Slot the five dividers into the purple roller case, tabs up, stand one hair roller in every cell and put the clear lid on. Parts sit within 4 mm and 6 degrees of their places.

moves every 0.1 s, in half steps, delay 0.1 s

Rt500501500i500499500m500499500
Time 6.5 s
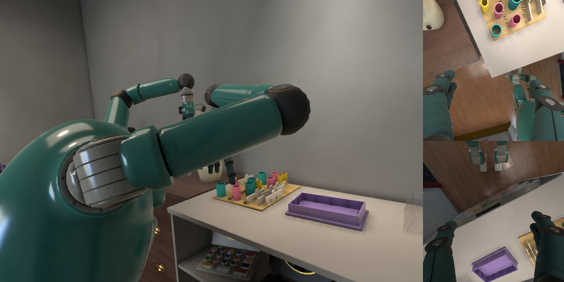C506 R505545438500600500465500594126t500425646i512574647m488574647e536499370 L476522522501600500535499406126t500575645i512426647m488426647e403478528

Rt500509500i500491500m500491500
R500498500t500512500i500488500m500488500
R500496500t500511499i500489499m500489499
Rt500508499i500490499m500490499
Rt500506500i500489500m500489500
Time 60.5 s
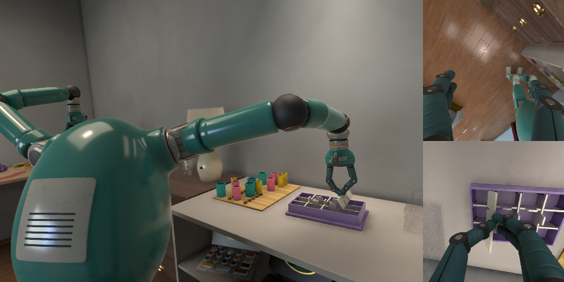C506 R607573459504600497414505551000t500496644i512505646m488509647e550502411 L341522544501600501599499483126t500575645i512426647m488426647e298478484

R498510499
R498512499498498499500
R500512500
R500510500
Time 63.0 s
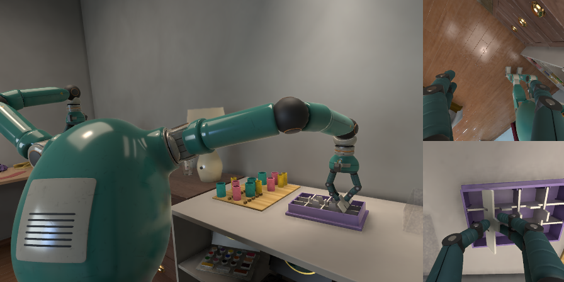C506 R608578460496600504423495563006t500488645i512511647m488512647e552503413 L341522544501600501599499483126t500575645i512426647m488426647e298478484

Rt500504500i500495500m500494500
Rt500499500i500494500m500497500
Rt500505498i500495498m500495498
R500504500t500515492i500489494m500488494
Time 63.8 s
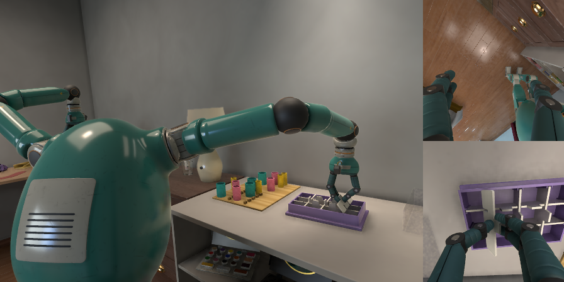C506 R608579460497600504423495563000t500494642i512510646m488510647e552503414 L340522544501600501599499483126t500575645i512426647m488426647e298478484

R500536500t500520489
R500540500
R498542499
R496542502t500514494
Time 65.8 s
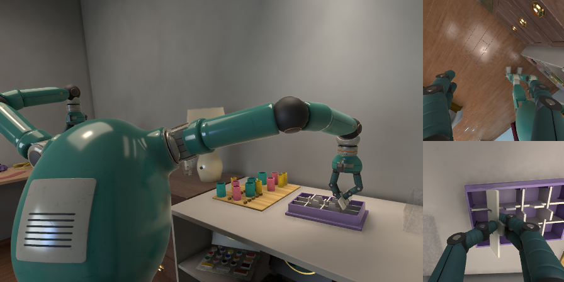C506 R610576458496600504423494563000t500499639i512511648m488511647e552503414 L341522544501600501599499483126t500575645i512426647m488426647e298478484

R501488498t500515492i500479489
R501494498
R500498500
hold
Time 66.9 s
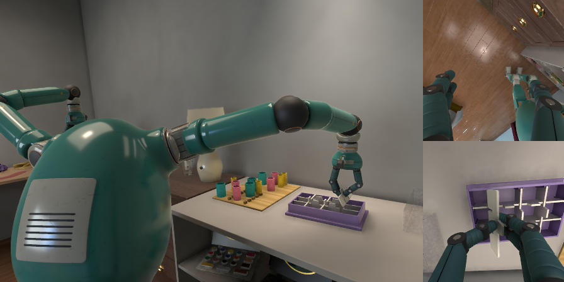C506 R609574459496600504423494563000t500497641i512512648m488512648e551502413 L341522544501600501599499483126t500575645i512426647m488426647e298478484

R495500504t500500501i500493497m500493497e501506496
Ri500494497m500494497
R496502502t500500501
Ri500496498m500495498
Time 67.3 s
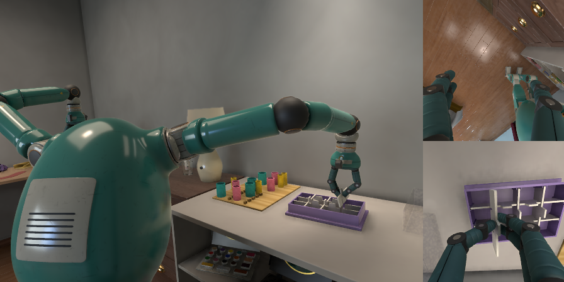C506 R608574459496600504423494563000t500495643i512511648m488511648e551503413 L341522544501600501599499483126t500575645i512426647m488426647e298478484

Rt500501500m500496499
Rt500501499i500497499m500497499
hold
hold
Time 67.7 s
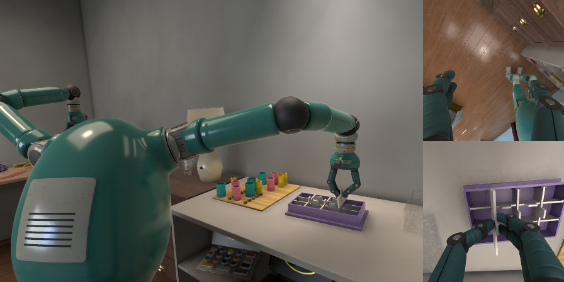C506 R608575460496600504423494563000t500494643i512511647m488511648e551503413 L341522544501600501599499483126t500575645i512426647m488426647e298478484

R503500500505498503500
R503500500510498507500
R503504500511498508500t500502500
R503510500511498508500
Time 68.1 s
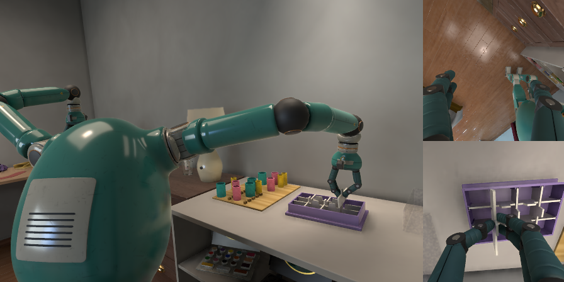C506 R609575460491599511422486562000t500494643i512511647m488511648e552504413 L341522544501600501599499483126t500575645i512426647m488426647e298478484

R502510501508498506500
R502510501
R500510500
R500510500
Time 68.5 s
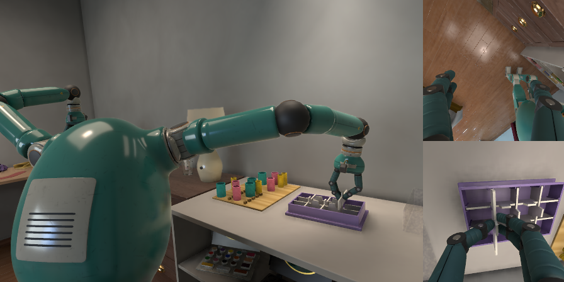C506 R609577460489599513422484561000t500494644i512511647m488511648e552505414 L341522544501600501599499483126t500575645i512426647m488426647e298478484

R500512500
R500512500
R500510500
R500510500
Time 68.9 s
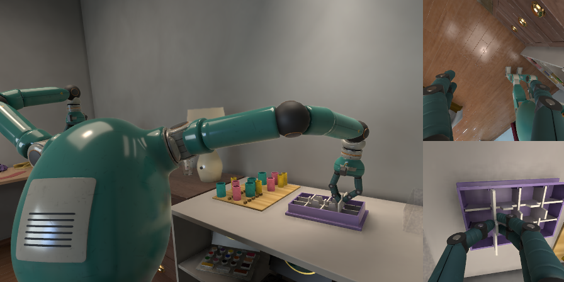C506 R609579460489599513422484561000t500494644i512511647m488511648e552506414 L341522544501600501599499483126t500575645i512426647m488426647e298478484

R500510500
R500510500
R500506500
hold
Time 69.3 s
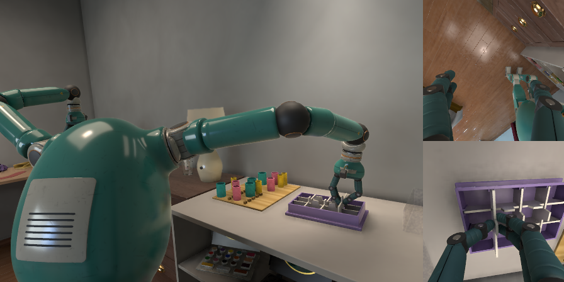C506 R609581460489599513422484561000t500494644i512511647m488511648e553506414 L341522544501600501599499483126t500575645i512426647m488426647e298478484

hold
Rt500501500i500498500m500498500
Rt500501500i500500501m500499500
Rt500499500i500502500m500502500
Rt500497499i500503499m500503499
R500502500t500496500i500504499m500504500
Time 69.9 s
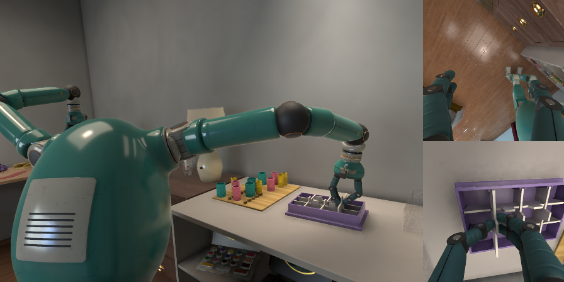C506 R609581460489599513422484561005t500492644i512513647m488513647e553506414 L341522544501600501599499483126t500575645i512426647m488426647e298478484

Rt500494501m500504500
Rt500494501
Rt500495501m500501499
Ri500500499
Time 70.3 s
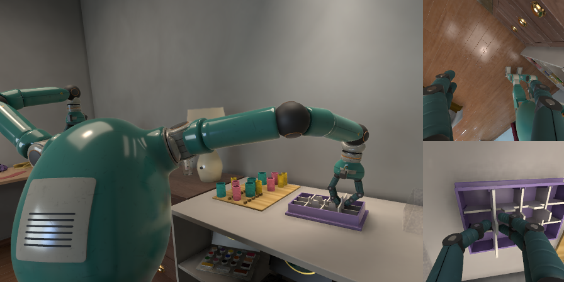C506 R609581460489599513422484561014t500485645i512516647m488516647e553506414 L341522544501600501599499483126t500575645i512426647m488426647e298478484

Rm500499499
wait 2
R500496500497500498500
R499490502490500493500
R498486503487502491500t500504500i500496500m500495500
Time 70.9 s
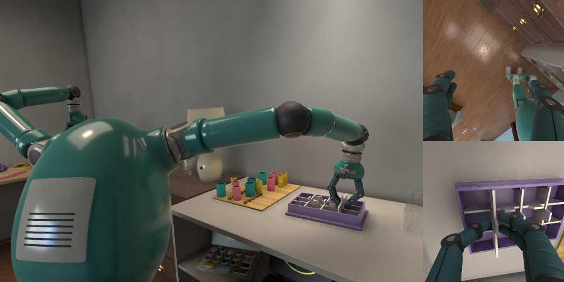C506 R609581460491599511422486561014t500484645i512516646m488515646e552505414 L341522544501600501599499483126t500575645i512426647m488426647e298478484

R498486503489502492500
R497490500493500495500t500504500i500496500m500495500
Rt500504500i500496500m500495500
Rt500504500i500496500m500495500
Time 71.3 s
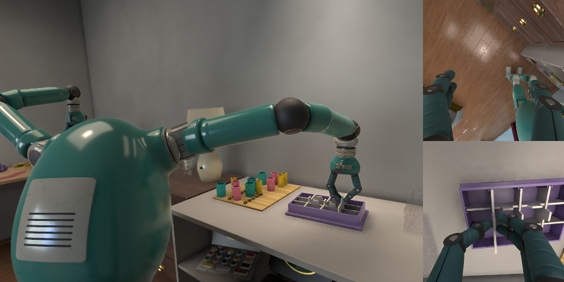C506 R608578460496600504422494562005t500489645i512512646m488511647e552503414 L341522544501600501599499483126t500575645i512426647m488426647e298478484

R500500500499500502500t500504500i500496500m500495500
R500502500t500499500i500495500m500500499
R500506500i500495500m500500499
R500510500t500510495i500494497m500491496
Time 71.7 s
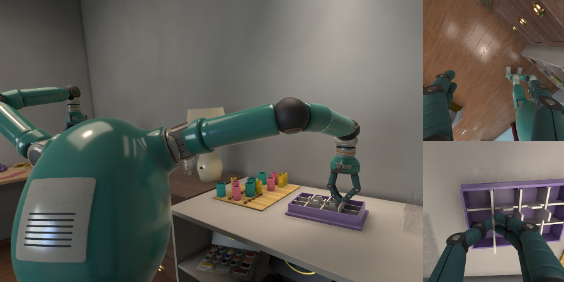C506 R608579460495600504422494562002t500489646i512508647m488509647e552503414 L341522544501600501599499483126t500575645i512426647m488426647e298478484

R502514501t500521490i500488494m500484494
R502518501t500521489i500488493m500484493
R500518500t500518491i500488494m500485493
R500518500
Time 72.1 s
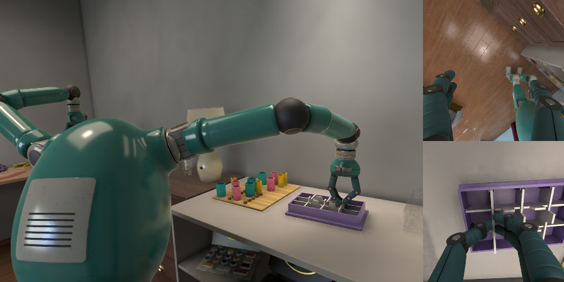C506 R608582460495600504422494562000t500492645i512507646m488507647e553504415 L341522544501600501599499483126t500575645i512426647m488426647e298478484

R500518500
R501516498
R500516497t500519490i500486493m500483492
R500518497t500521488i500484492m500481490
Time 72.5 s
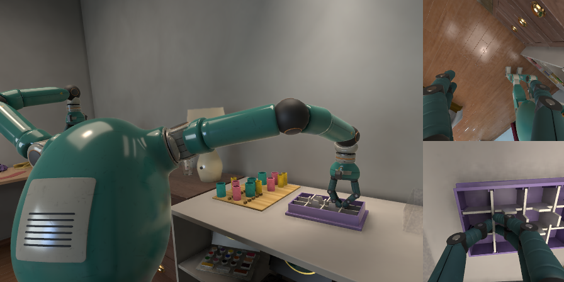C506 R608584460495600504422494562000t500492644i512507646m488507646e553504416 L340522544501600501599499483126t500575645i512426647m488426647e298478484

Rt500523486i500482491m500479489
Rm500480490
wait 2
R501510498t500512494i500491496m500489495
R501506498t500500501i500499500m500499500
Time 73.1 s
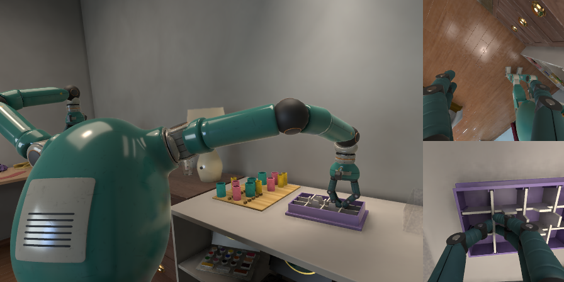C506 R608584460495600504422494562000t500493644i512507645m488507646e553504416 L340522544501600501599499483126t500575645i512426647m488426647e298478484

R500500500t500499500i500501500m500501500
R500494500t500498500i500502500m500502500
R500492500t500497499i500503500m500503500
R500488500t500501499i500499499m500499499
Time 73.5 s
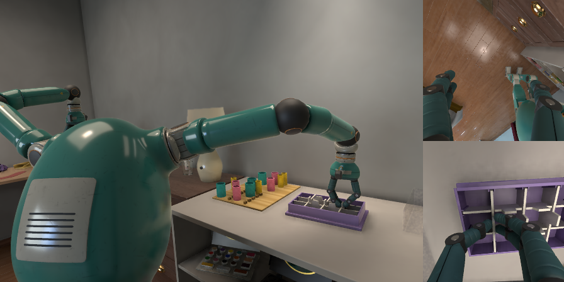C506 R608583460495600504422494562003t500489644i512510646m488510647e553504416 L341522544501600501599499483126t500575645i512426647m488426647e298478484

R496472502500502500500t500493500i500507500m500508500
R490456510500506500500t500483501i500517501m500517500
R470458528500516500500t500482501i500519501m500518500
R447470548500528500500t500487501m500513500e492496484
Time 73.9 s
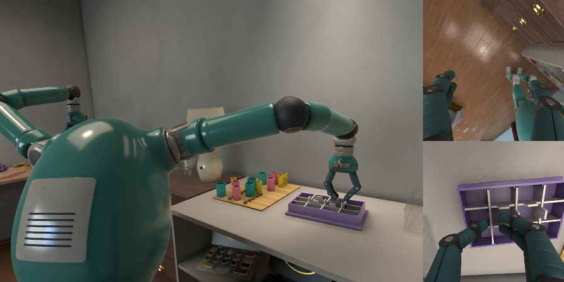C506 R605575463495600504426494566031t500476645i512523646m488523646e552502413 L341522544501600501599499483126t500575645i512426647m488426647e298478484

R427486566498538499500e494498488
R416496578498544499500
R410500583499548502500
R410502583500550503500
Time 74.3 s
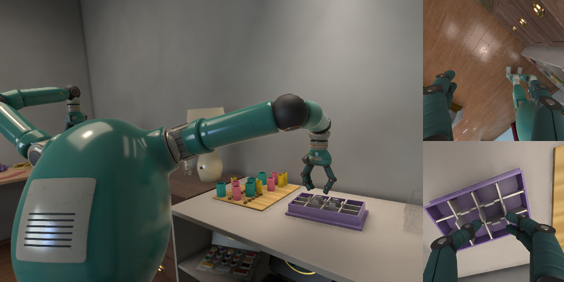C506 R588573479497600504449495586043t500470646i512529646m488529646e551501413 L341522544501600501599499483126t500575645i512426647m488426647e298478484

R408500585499552502500
R408500582499552502500e514496539
R408500582500550500500e517500549
R408500585500550500500e517498559
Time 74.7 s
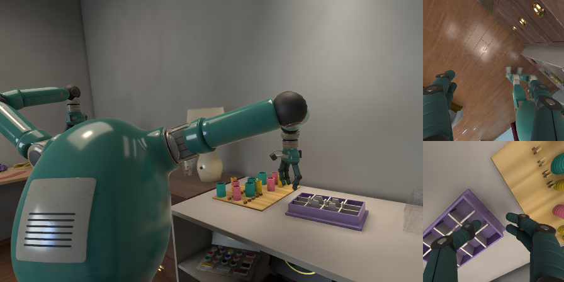C506 R565573498499600504488496599043t500470646i512529646m488530646e554499421 L341522544501600501599499483126t500575645i512426647m488426647e298478484

R408500585500550500500
R408502582499550502500
R407500584499550502500
R407500584499550502500
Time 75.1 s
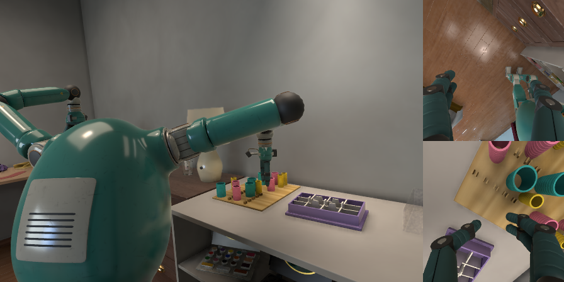C506 R548573514499600503520497598043t500470646i512529646m488530646e557498439 L341522544501600501599499483126t500575645i512426647m488426647e298478484

R408502585500550500500
R411502581500550500500
R417500576500546500500e483498603
R427500566500540500500e478492590
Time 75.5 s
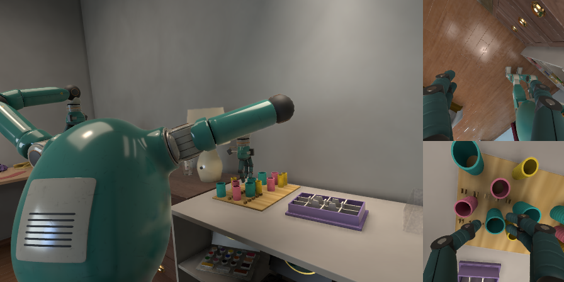C506 R529574531501600502553498585043t500470646i512529646m488530646e556499461 L341522544501600501599499483126t500575645i512426647m488426647e298478484

R450500543500528500500
R475502522500514500500
R493500507500506500500
R499500502
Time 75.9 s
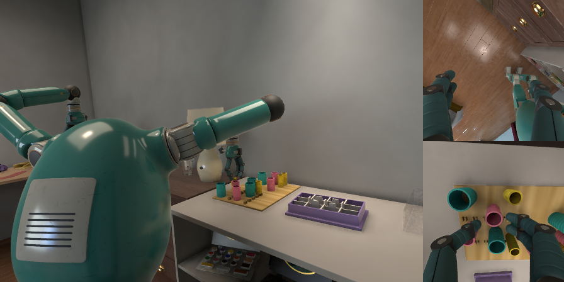C506 R521574537501600501564498577043t500470646i512529646m488530646e553498470 L341522544501600501599499483126t500575645i512426647m488426647e298478484

hold
hold
R500506500
R501516498t500504500i500496500m500496500
R501530498t500505500i500495500m500495500
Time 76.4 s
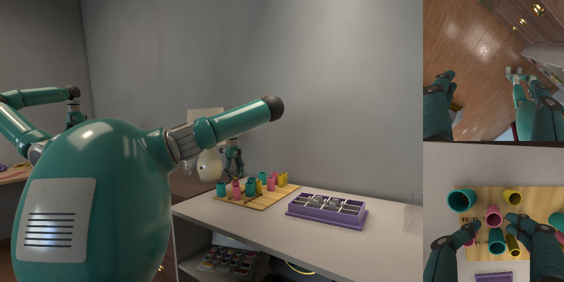C506 R521575537501600501564498577041t500471646i512529646m488529646e553498471 L341522544501600501599499483126t500575645i512426647m488426647e298478484

R501538498502498501500t500505500
R501532498t500505500i500495500m500495500
R501520498500500500500t500505500i500496500m500495500
R500508500t500505500i500496500m500495500
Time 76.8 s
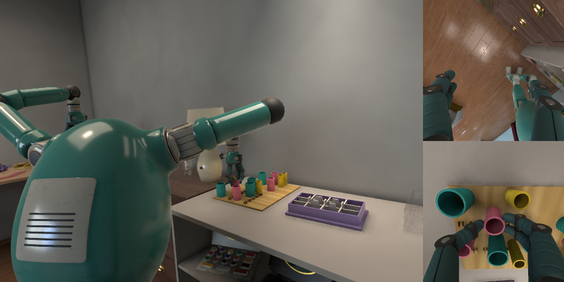C506 R522581537501600502563498577030t500476646i512523646m488524647e553500471 L341522544501600501599499483126t500575645i512426647m488426647e298478484

Rt500503499i500498500m500498500
Rt500509497i500494498m500494498
R500502500t500515494i500489496m500489496
Rt500516494i500488496m500488496
Rt500517494i500488496m500488496
R500498500t500516494
R500484500
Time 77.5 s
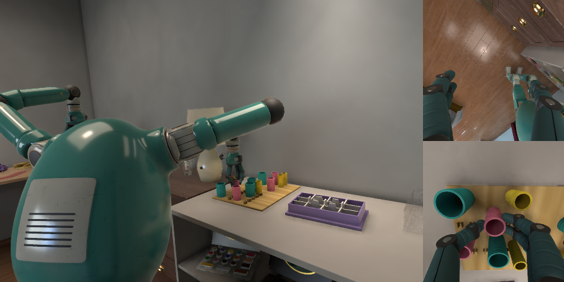C506 R522581537501600502564498577027t500478645i512522646m488522646e553500472 L341522544501600501599499483126t500575645i512426647m488426647e298478484

R500464500
R500436500
R500416500
R504426498
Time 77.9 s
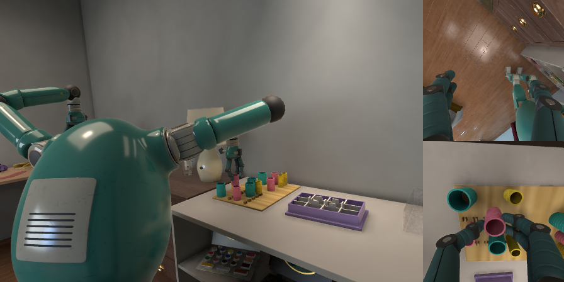C506 R522569537501600502564498577027t500478645i512522646m488522646e553497469 L341522544501600501599499483126t500575645i512426647m488426647e298478484

R510452490
R532478469
R557492447
R579500426
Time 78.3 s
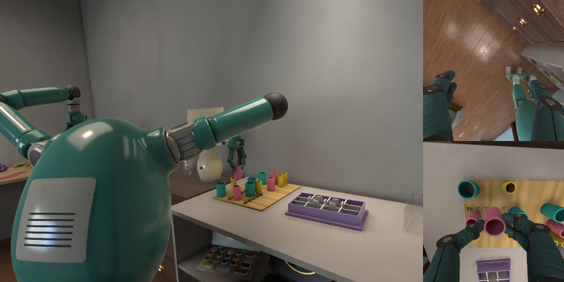C506 R528563531501600502564498577027t500478645i512522646m488522646e555496460 L341522544501600501599499483126t500575645i512426647m488426647e298478484

R590502414
R595500410
R595500410
R593500409e492512401
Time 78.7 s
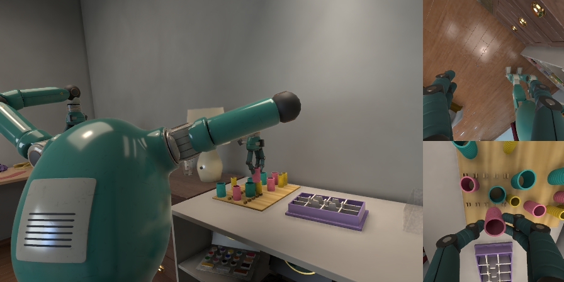C506 R548563512501600502563498577027t500478645i512522646m488522646e557498436 L341522544501600501599499483126t500575645i512426647m488426647e298478484

R593500409e487516410
R594504412e483514420
R594510412e481510430
R588512417e482508443
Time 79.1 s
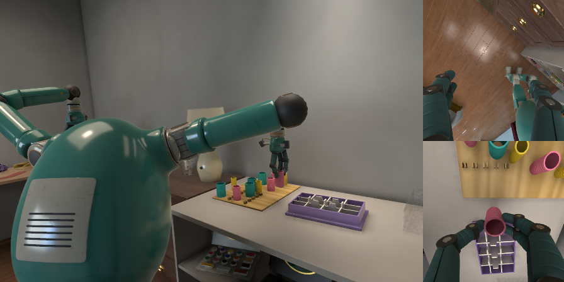C506 R569564493501600502564498577027t500478645i512522646m488522646e553501418 L341522544501600501599499483126t500575645i512426647m488426647e298478484

R576514427e484506457
R552512451
R527508475
R510504490
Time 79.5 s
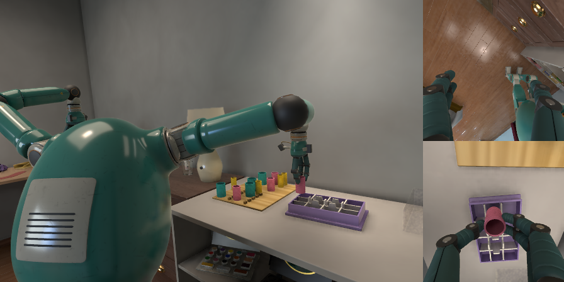C506 R581566482501600502563498577027t500478645i512522646m488522646e551502412 L341522544501600501599499483126t500575645i512426647m488426647e298478484

hold
hold
hold
hold
R498500503
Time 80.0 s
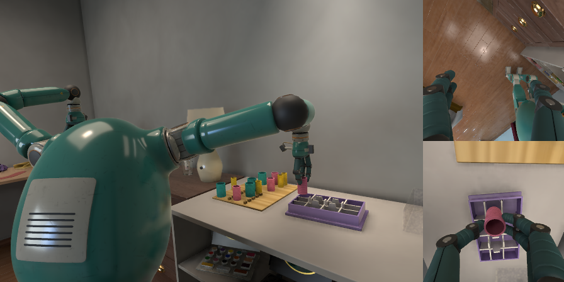C506 R581566482501600502564498577027t500478645i512522646m488522646e550502411 L341522544501600501599499483126t500575645i512426647m488426647e298478484

R498502503
R498508503498502499500
R499520502
R500532500
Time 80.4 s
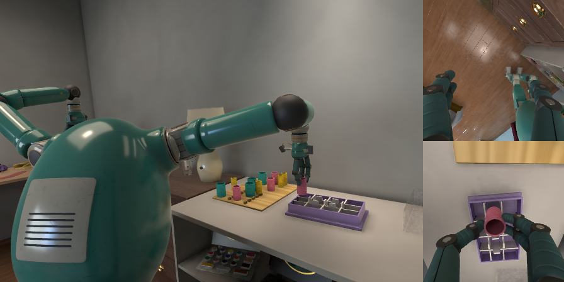C506 R580569482502600501564498577027t500478645i512522646m488522646e551501412 L341522544501600501599499483126t500575645i512426647m488426647e298478484

R500540500
R500544500
R500542500
R500536500
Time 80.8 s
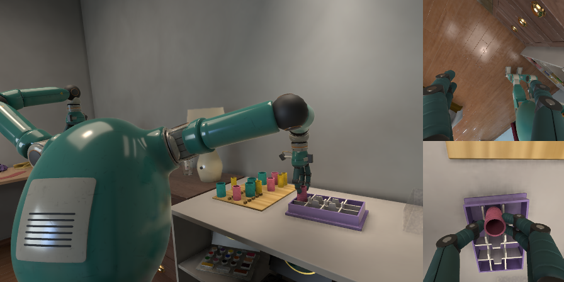C506 R580577482501600501564498577027t500478645i512522646m488522646e551501414 L341522544501600501599499483126t500575645i512426647m488426647e298478484

R500524500
R500512500
R500504500
hold
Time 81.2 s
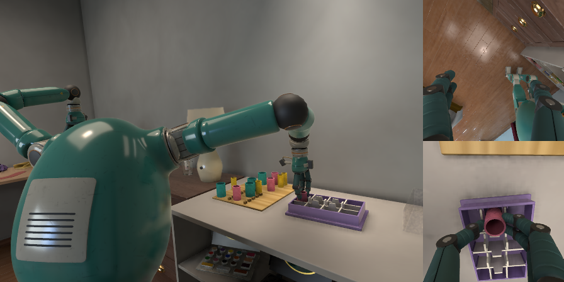C506 R580581482502600501564498577027t500478645i512522646m488522646e552501415 L341522544501600501599499483126t500575645i512426647m488426647e298478484

hold
Rt500512496i500491497m500491497
Rt500504499i500497499m500497499
Rt500499500i500501500m500501500
Rt500498500i500502500m500502500
Rt500497500i500503500m500503500
Rt500496500i500504500m500504500
hold
Rt500497500
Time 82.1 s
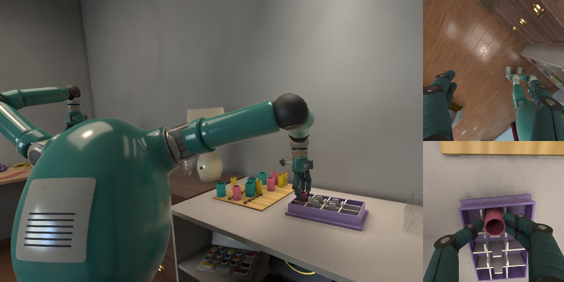C506 R580581482502600501564498577036t500474645i512526646m488527646e552501415 L341522544501600501599499483126t500575645i512426647m488426647e298478484

Rt500498500
hold
R500498500t500499500
R500488500e499508494
R500474500t500498500i500502500m500502500
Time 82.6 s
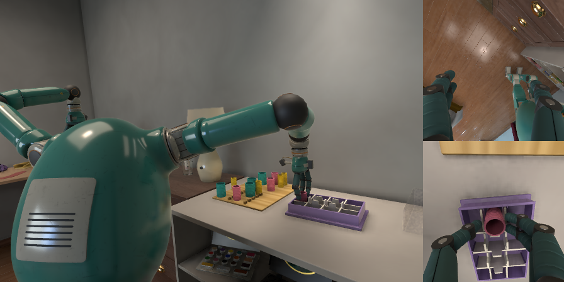C506 R580580482502600501564498577040t500471645i512528646m488528646e552501414 L341522544501600501599499483126t500575645i512426647m488426647e298478484

R500462500
R499458502
R498470516
R497488535
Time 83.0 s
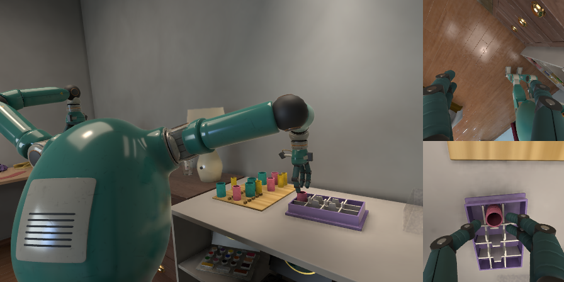C506 R580572483502600502564498577043t500469645i512529646m488530646e551501413 L341522544501600501599499483126t500575645i512426647m488426647e298478484

R497498567
R495500597
R492500615
R492500622
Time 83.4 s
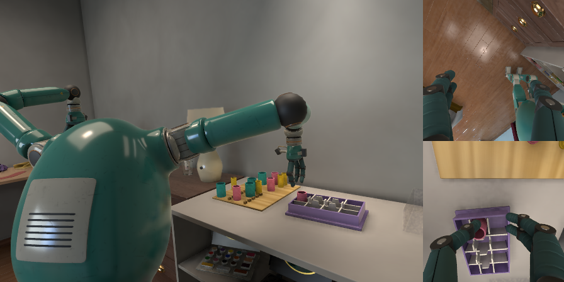C506 R579572502501600501564498577043t500469645i512529646m488530646e556499430 L341522544501600501599499483126t500575645i512426647m488426647e298478484

R491500624
R491502624502498501500
R492502622e490498618
R492500622
